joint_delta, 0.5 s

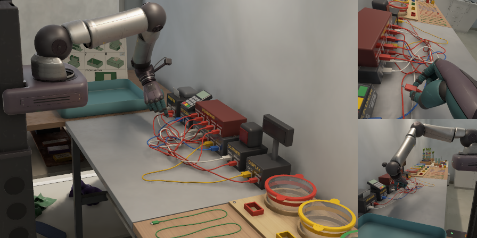R joints -7 80 47 81 95 -92 20, 523 160 82, 39 -15 -91, -34 -94 1, 2, tips 15 34 124, 16 57 125, 6 45 63, -10 42 56, -22 42 51. Torso joints 812. Base. Camera -267 -1593 799, 41 84 -36, 91 -42 4

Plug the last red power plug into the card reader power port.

R481540454459391589392499t503517494i503484494m500500500r500500500l501499500 B500500500
